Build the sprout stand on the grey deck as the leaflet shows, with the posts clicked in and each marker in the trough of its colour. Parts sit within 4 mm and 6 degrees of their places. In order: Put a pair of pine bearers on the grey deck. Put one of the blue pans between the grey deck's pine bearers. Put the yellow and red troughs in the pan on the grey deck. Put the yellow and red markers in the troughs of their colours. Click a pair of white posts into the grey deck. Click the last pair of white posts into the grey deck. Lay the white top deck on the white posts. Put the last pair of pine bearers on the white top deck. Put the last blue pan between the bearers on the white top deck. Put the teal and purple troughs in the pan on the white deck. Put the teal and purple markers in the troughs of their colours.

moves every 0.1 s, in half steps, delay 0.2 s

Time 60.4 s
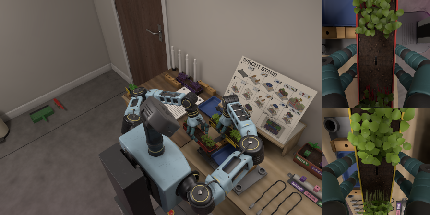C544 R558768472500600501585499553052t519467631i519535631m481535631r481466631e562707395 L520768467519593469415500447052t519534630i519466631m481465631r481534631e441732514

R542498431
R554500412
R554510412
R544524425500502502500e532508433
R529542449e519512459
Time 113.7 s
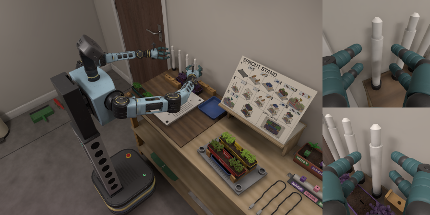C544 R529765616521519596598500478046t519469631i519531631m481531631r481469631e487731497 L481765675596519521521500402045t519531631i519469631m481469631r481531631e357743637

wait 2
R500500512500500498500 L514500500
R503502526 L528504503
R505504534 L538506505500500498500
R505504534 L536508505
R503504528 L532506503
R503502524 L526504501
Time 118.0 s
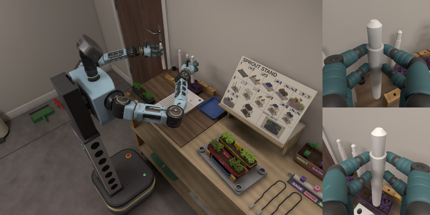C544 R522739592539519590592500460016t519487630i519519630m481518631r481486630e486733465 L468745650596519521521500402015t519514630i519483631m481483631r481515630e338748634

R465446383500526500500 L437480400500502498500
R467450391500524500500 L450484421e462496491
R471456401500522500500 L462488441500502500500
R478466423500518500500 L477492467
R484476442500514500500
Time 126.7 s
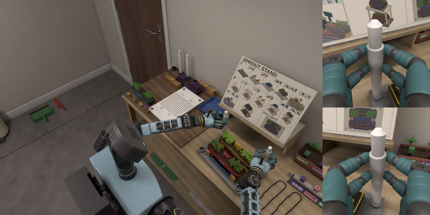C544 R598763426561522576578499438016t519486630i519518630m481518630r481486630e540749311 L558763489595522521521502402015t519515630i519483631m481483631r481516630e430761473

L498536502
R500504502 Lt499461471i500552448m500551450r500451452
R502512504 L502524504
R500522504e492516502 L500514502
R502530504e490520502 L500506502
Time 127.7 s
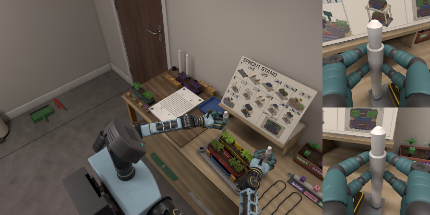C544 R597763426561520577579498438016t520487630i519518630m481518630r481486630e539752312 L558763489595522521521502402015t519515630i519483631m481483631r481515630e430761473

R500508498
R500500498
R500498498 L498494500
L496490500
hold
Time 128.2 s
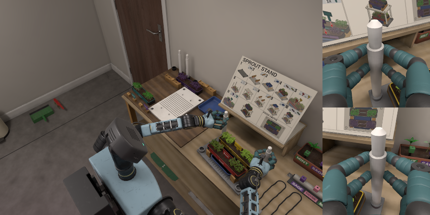C544 R597763426560523576579498438016t519487630i519518630m481518630r481486630e540750312 L558763489595523521521502402015t519515630i519483631m481483631r481515630e430761473

L496490502
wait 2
R498496498 L496494500
R498492498 L496498500
R498490498
L496498500
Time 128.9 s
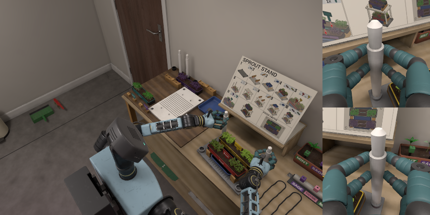C544 R597763426560523576579498438016t519487630i519518630m481518630r481486630e540750311 L558763489595523521521502402015t518515630i519483631m481483631r481515630e430761474

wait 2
R498496498
R498500498t500531481i500456468m500455467r500543466 Lt500469480i500546465m500544466r500457467
Rt500512495i500482493m500482493r500517492 Lt500488495i500519492m500518492r500483492
Rt500499500i500501500m500501500r500499500 Lt500501500i500499500m500499500r500501500
Rt500497500i500503500m500503500r500497500 Lt500503500i500497500m500497500r500503500
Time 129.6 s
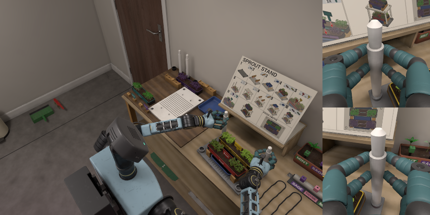C544 R597763426560523576579499438016t519486630i519518630m481518630r481486630e540750311 L558763489595523521521502402016t519515630i519483631m481483631r481516630e430761473

Rt500496500i500505500m500505500r500496500 Lt500504500i500495500m500495500r500504500
Rt500485500i500514500m500514500r500485500 Lt500514500i500487499m500487499r500514500
Rt500484500i500511500m500511500r500485500 L498500500t500515501m500489500r500514501
Rt500490500i500506500m500506500r500490500 Lt500509501i500493500r500509501
hold
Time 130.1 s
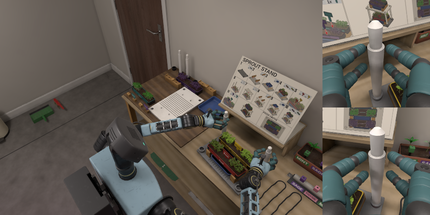C544 R598763426560523576579499438037t519475631i519528631m481528631r481475631e539750311 L558763489595523521521502402036t519526631i519473631m481474631r481525630e430761473

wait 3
R494498496 L494498498
R481492481 L476494495e480498509
R465488461 L454488491
R448482447e476498443 L434486490500500498500
R437482452 L426486492500500496500
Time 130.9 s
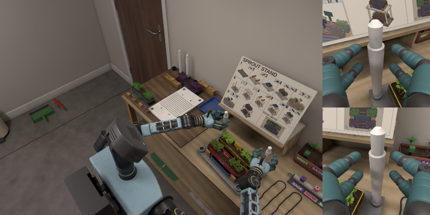C544 R597763425560523576579499438047t519468630i519531631m481531631r481469631e539750310 L557763489595523521521502402046t519531631i519469631m481469631r481531631e429761474

R424482494502500500500 L430498504498500494500
R415484544502502498500 L440508518498498492500
R408486585504504498500 L463510519
R407486603e493564602
R405484607e491556612 L494500504
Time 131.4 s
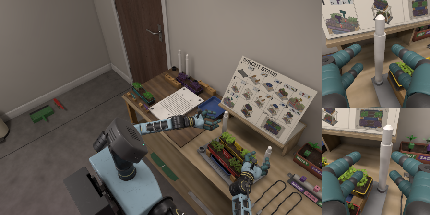C544 R582760422561522576578499438047t519468630i519531631m481531631r481469631e535755307 L543762489596520522522501402046t519531631i519469631m481469631r481531631e414763475

R407482605502502500500e487546618
R409484601504502500500e479540619
R415484594e473532613
R428488578502502498500e475520593
R446490560
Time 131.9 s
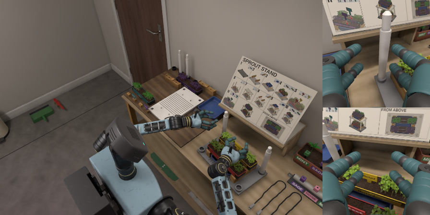C544 R565757442563521575577500436047t519468630i519531631m481531631r481469631e533764327 L542763490596519522522501403046t519531631i519469631m481469631r481531631e413763475

R467494535
hold
hold
hold
hold
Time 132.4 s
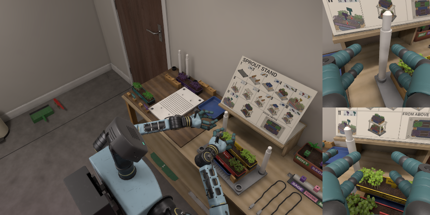C544 R554755455564520575576499435047t519468630i519531631m481531631r481469631e528767341 L542763491596519522522500403046t519531631i519469631m481469631r481531631e413763475

hold
hold
hold
R500498496 L500498496
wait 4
B501503500
B502508500
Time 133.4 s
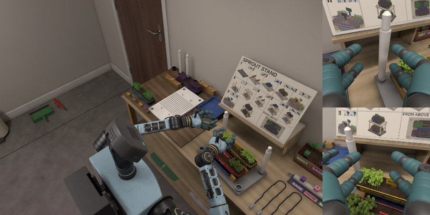C544 R554755454563520575576499435047t519468630i519531631m481531631r481469631e528767341 L542763490596519522522500403046t519531631i519469631m481469631r481531631e413763475

B504516500
B506523500
B508530500
B509535500
B510541500
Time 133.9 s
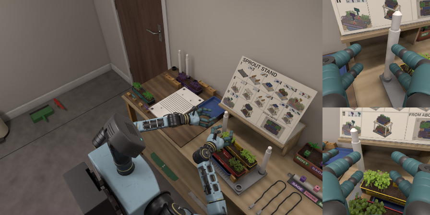C544 R552755461563520575576500435047t519468630i519531631m481531631r481469631e526767346 L539763497596519522522501403046t519531631i519469631m481469631r481531631e411763481

B512547500
B513552500
B515556500
B516561499
B517565499
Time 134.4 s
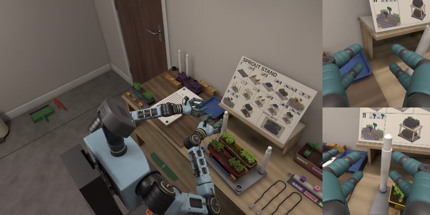C544 R542755483563520575576499435047t519468630i519531631m481531631r481469631e517767367 L529763519596519522522501403046t519531631i519469631m481469631r481531631e402763502

R498500500 B517568500
B518570500
B518572500
B519573500
B519574500
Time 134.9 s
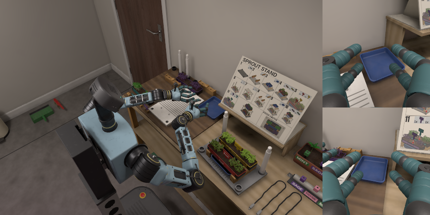C544 R528755516564520575576499435047t519468630i519531631m481531631r481469631e503767399 L515763552596519522522500403046t519531631i519469631m481469631r481531631e388763534

B519574500
B518573500
B518572500
B518570499
B518568499
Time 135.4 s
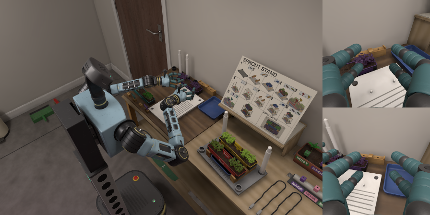C544 R512755553564520575576499435047t519468630i519531631m481531631r481469631e488767435 L500763589596519522522500403046t519531631i519469631m481469631r481531631e373763570

B517565500
B516561500
B515557500
B513552500
B512548500
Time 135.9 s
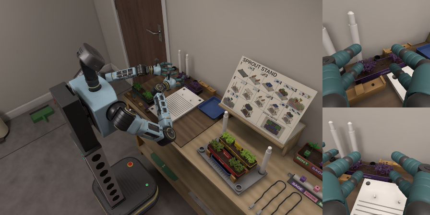C544 R499755585564520575576499435047t519468630i519531631m481531631r481469631e474767468 L486763621596519522522500402046t519531631i519469631m481469631r481531631e359763603

B511542500
B509536500
B507529500
B506523500
B505517500
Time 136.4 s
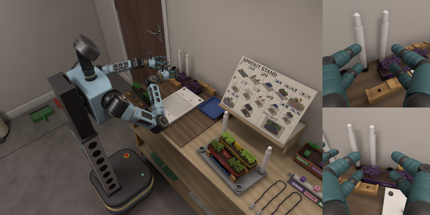C544 R489755608564520574576499435047t519468630i519531631m481531631r481469631e463767493 L476763644596519522522500402046t519531631i519469631m481469631r481531631e348763628

B503510500
hold
hold
hold
hold
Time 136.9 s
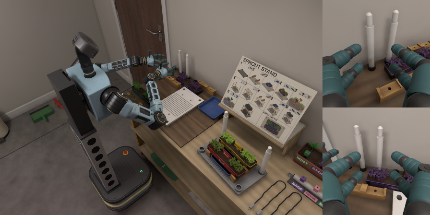C544 R487755612564520575576499435047t519468630i519531631m481531631r481469631e461767498 L475763648596519522522500402046t519531631i519469631m481469631r481531631e346763633

hold
hold
hold
hold
R512504510
R527510525
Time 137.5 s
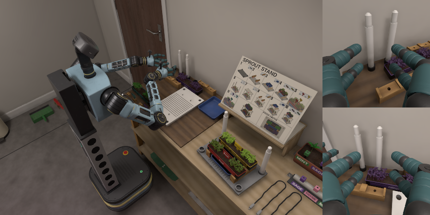C544 R487755612564520575576499435047t519468630i519531631m481531631r481469631e461767498 L475763648596519522522500402046t519531631i519469631m481469631r481531631e346763633

R543518545
R556524556e503484546
R566528566e504478556
R572530570502500500500e502474562
R570528568e498472566
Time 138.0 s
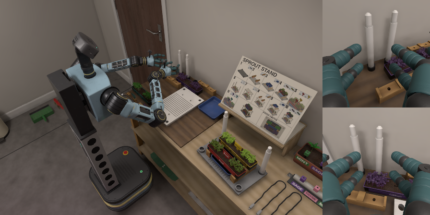C544 R496759621564520574576499435047t519468630i519531631m481531631r481469631e461765505 L475763648596519522522500402046t519531631i519469631m481469631r481531631e346763633

R564526562
R551520549
R539516537e479488549
R523508519
R510504508
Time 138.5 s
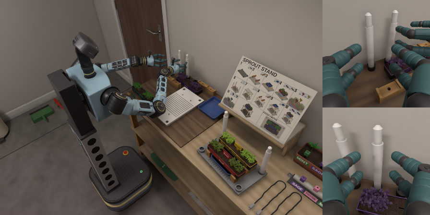C544 R509764633564519575576500435047t519468630i519531631m481531631r481469631e460760516 L475763648596519522522500402046t519531631i519469631m481469631r481531631e346763633

hold
R500500498
hold
hold
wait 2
R498496498
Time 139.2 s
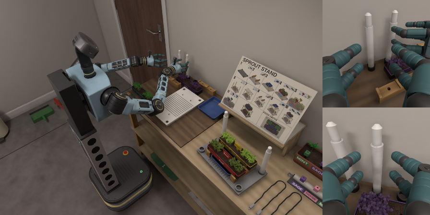C544 R511765635564519575576500435047t519468630i519531631m481531631r481469631e458760520 L475763648596519522522500402046t519531631i519469631m481469631r481531631e346763633

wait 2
R510500510
R521502519
R525504525
R523504523
R521502521
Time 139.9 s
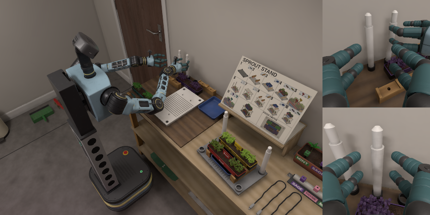C544 R513765638564519575576500435047t519468630i519531631m481531631r481469631e458759522 L475763648596519522522500402046t519531631i519469631m481469631r481531631e346763633

R519504519
hold
R504502506
hold
Rt500504500i500496500m500495500r500505500
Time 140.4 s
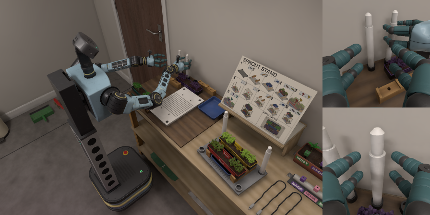C544 R517767642564519575576500435047t519468630i519531631m481531631r481469631e456754529 L475763648596519522522500402046t519531631i519469631m481469631r481531631e346763633

hold
Rt500504500i500496500m500495500r500505500
Rt500504500i500496500m500495500r500505500
Rt500504500i500496500m500495500r500505500
Rt500504500i500496500m500495500r500505500
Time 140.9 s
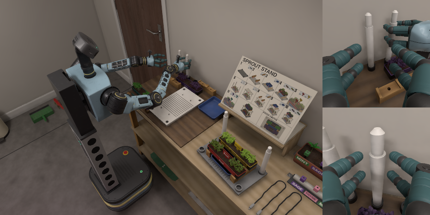C544 R517767643564519575576500435038t519473630i519527631m481526631r481474631e456754529 L475763648596519522522500402046t519531631i519469631m481469631r481531631e346763633

Rt500504500i500496500m500495500r500505500
Rt500504500i500496500m500495500r500505500
Rt500504500i500496500m500495500r500505500
Rt500503500i500496500m500495500r500505500
Rt500503501i500496501m500501500r500500499
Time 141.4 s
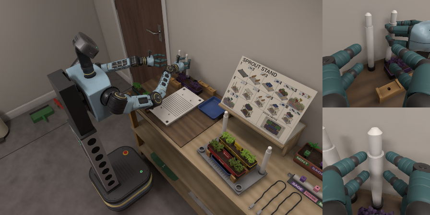C544 R517767643564519575576500435026t519480630i519521631m481519631r481481631e456754529 L475763648596519522522500402046t519531631i519469631m481469631r481531631e346763633

Rt500501501i500496501r500499500
Rt500506498i500490497m500487496r500513496
Rt499523489i500466481m500463480r500536481
Rt499536477i500452459m500450459r500549459
Rt500538472i500449450m500449449r500551450
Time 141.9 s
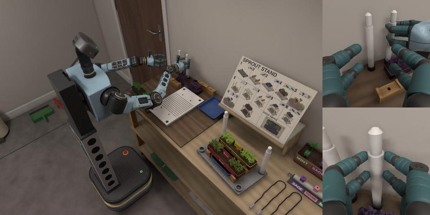C544 R517767643564519575576500435019t519482630i519517631m481517631r481484631e456754529 L475763648596519522522500402046t519531631i519469631m481469631r481531631e346763633

Rt500537474i500450451m500449450r500550452
hold
R500494498502500500500 L502500500
R500480496i500450450 L520502509
R500462496 L545504521
R498450494 L571508534
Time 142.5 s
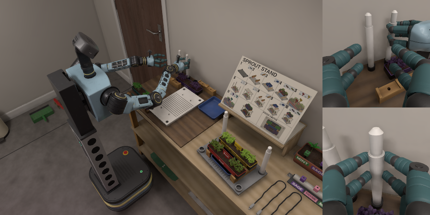C544 R517767642564520574576500435017t519484629i519517631m481516631r481485630e456754529 L475763648596519522522500402046t519531631i519469631m481469631r481531631e347763633

R494444490 L585508542
R483440478 L581508540
R475436463 L567506534500500500500
R482436438 L541502521
R496440418
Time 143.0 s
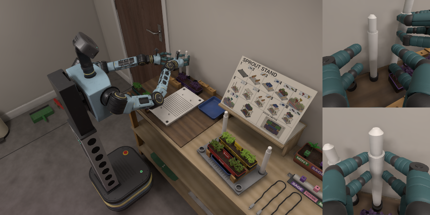C544 R516757641564520575576500435017t519484629i519517631m481516631r481485630e459753527 L489765655596519521522500402046t519531631i519469631m481469631r481531631e360759633

R513448404e540512419
R521456399e540506415
R523466411e534500423
R520474429
R513484456
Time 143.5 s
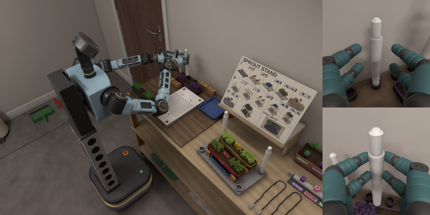C544 R515746626564519575576500435017t519484629i519517631m481516631r481485630e466756512 L494765658596519521522500402046t519531631i519469631m481469631r481531631e365757633

hold
hold
hold
hold
L514502502
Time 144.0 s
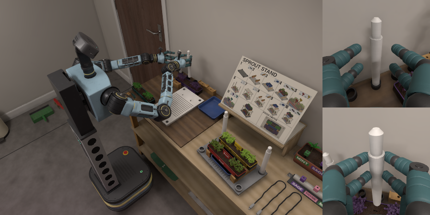C544 R518743616564519575576500435017t519484629i519517631m481516631r481485630e469756504 L494765658596519521522500402046t519531631i519469631m481469631r481531631e365757633

L530506505
L538508509
L538506507
L532506505500500502500
L528504505
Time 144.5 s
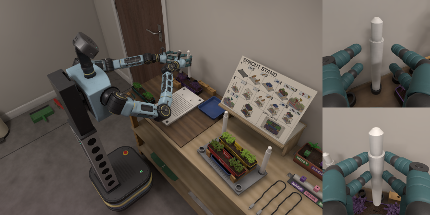C544 R518743616564519575576500435017t519484629i519517631m481516631r481485630e469756504 L499767659596519521522500402046t519531631i519469631m481469631r481531631e369755632

hold
L508498502
L500498498
Rt500536476i500450449r500549454 Lt500495500i500505500m500505500r500495500
hold
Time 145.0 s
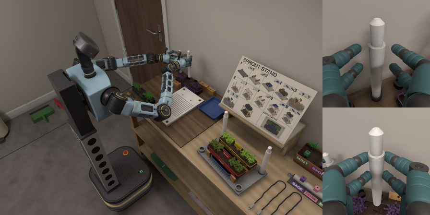C544 R518743616564519575576500435017t519484629i519517631m481516631r481485630e469756504 L504767660596520521522500402046t519531631i519469631m481469631r481531631e376751631

Lt500494500i500505500m500505500r500495500
Lt500494500i500505500m500505500r500494500
Lt500494500i500505500m500505500r500494500
Lt500494500i500505500m500505500r500494500
Lt500494500i500505500m500505500r500494500
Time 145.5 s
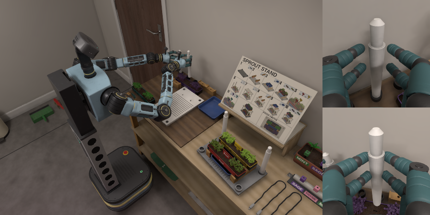C544 R518743616564519575576500435017t519484629i519517631m481516631r481485630e469756504 L504767660596520521522500402030t519522631i519476631m481476631r481524631e376751631

Lt500494500i500505500m500505500r500494500
Lt500494500i500505500m500505500r500494500
Lt500499500i500501500m500500501r500494500
Lt500491496i500514495m500513496r500487495
Lt500475486i500538478m500537479r500465479
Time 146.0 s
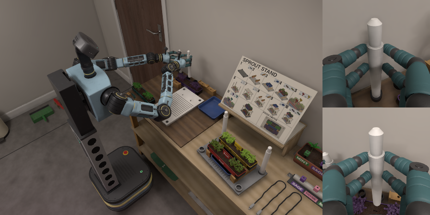C544 R518743616564519575576500435017t519484629i519517631m481516631r481485630e469756504 L504767660596520521522500402021t519517632i519479632m481480631r481517632e376751631

Lt500463474i500552456m500551456r500452457
Lt500462471i500554448m500553449r500450450
Lt500463472m500552449r500451451
Lr500452452
R500496494 L500494498i500553448
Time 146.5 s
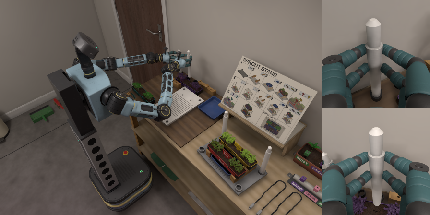C544 R518743616564519575576500435017t519484629i519517631m481516631r481485630e469756504 L503767660596520521522500402016t519513630i519481631m481482631r481514630e376751632

R499492478 L500480498
R501484456 L498462498
R502474426500498500500 L494448496e494482516
R503466400t500535476i499450448r499549454 L488442492e489482518
R505462382498498502500 L472438489
R504458374498498502500e519470381 L455434481
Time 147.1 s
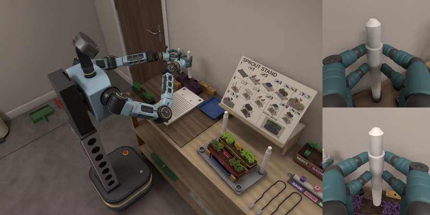C544 R518741611564519575576500435017t519484629i519517631m481516631r481485630e470757499 L503763660596520521522500402016t519513630i519481631m481482631r481514630e375750633

R504456370498498502500e512460376 L439440460t499464474
R504454368e504450370 L432448436
R504454368498498500500 L431458412500502498500
R504456370498498502500 L431464400
R505458378498498502500 L435468392e460534491
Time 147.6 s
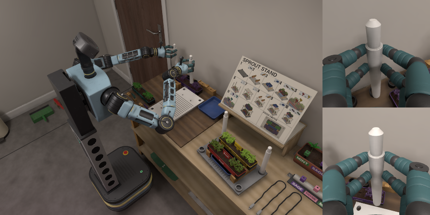C544 R520732582562520576577501436017t519484629i519517631m481516631r481485630e473748468 L493750653596520521522500402016t518513630i519481631m481482631r481514630e363752637

R503462390 L437470386e470530489
R502468414498498500500 L443472384
R500476436 L447474385
R499486464 L457478397500502500500
L468484415
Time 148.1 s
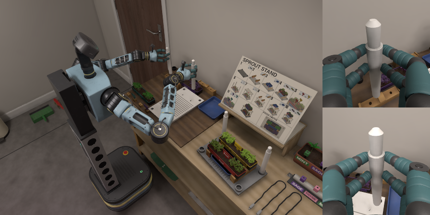C544 R521724560561522576578501437017t519484629i519517631m481516631r481485630e468734448 L481744632596519521521500402016t518513630i519481631m481482631r481514630e357758635

L480490445
L489494472m500552448
hold
hold
hold
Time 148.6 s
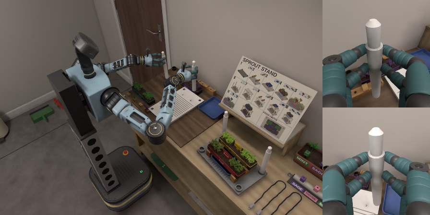C544 R521723556561522576578501438017t519484629i519517631m481516631r481485630e465727443 L475741616596519520521500402016t518513630i519481631m481482631r481514630e358762631

hold
hold
R496498500 L496500502
R494498500 Lt501464475
Ri499450447r499549455
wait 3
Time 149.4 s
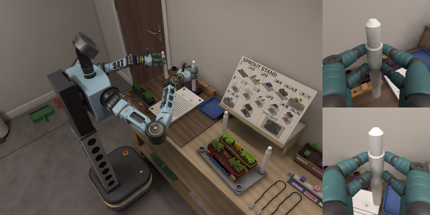C544 R521723556561522576578500438017t519484629i519517631m481516631r481485630e465727443 L475741616596519520520500402016t519513630i519481631m481482631r481514630e358762631

B499497500
B496491500
B493483500
B490477500
B488470500
B485464500
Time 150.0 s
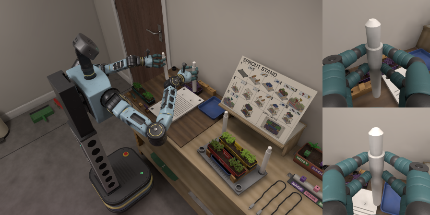C544 R522723552561522576578500438017t519484629i519517631m481516631r481485630e466727439 L476741612596519520520500402016t519513630i519481631m481482631r481514630e359762628

Lt499465476i500553447m500552447r500452453 B483458500
B481453500
L498498498 B479448500
B477444500
B475440500
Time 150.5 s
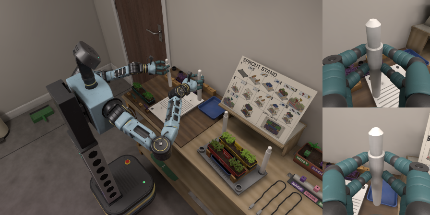C544 R528723530561522576578500438017t519484629i519517631m481516631r481485630e472727419 L482741590596519520520500402016t519513630i519481631m481482631r481514630e364762608

B474437500
B473434500
B472432500
B471431500
B471430500
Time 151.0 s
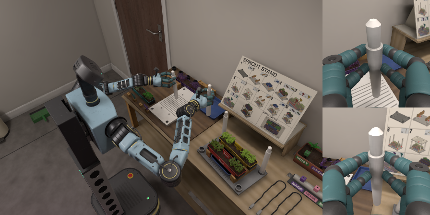C544 R537723496561522576578500438017t519484629i519517631m481516631r481485630e481727386 L491741556596519520520500402016t519513630i519481631m481482631r481514630e373762575

B471430500
B472431500
Rt500535477i499450446m499449449r499549455 B472432500
B473434499
B474437500
